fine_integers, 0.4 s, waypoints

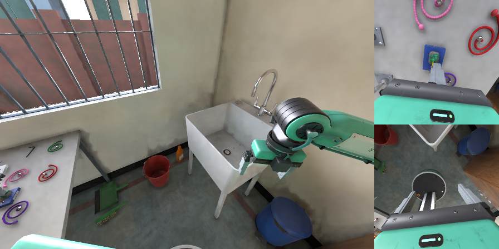R 377 -194 302, 0 0 -100, 0 -100 0, 110. L 284 895 57, 0 0 -100, 53 -85 0, 0. Base. Camera 139 13 664, 77 9 -63, 12 -99 0
37660,-19443,30177,31408,-11,-40,11000,28448,89481,5734,-30202,-8623,72,0,0,0,0

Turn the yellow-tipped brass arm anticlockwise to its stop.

37728,-19384,30154,31418,-18,-19,11000,28568,88489,10734,-30197,-8602,-84,4542,31,33,2
